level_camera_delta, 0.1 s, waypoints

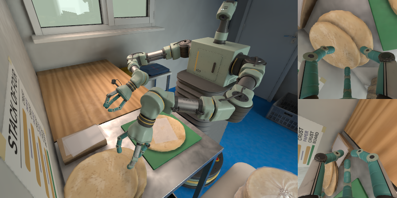R -204 484 647, -71 47 -53, 37 88 28, 21, tips 0 -19 147, 16 9 146, -16 9 146. L -58 496 357, -36 90 -26, 74 44 51, 73, tips 0 44 146, 38 -22 147, -39 -22 147. Base. Camera 583, 1 55 83, 100 -3 0

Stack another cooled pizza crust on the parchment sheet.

R500500500500499500501i500500500m500500500 L495522495503500497501t500499500i500500500m500500500 B500500500
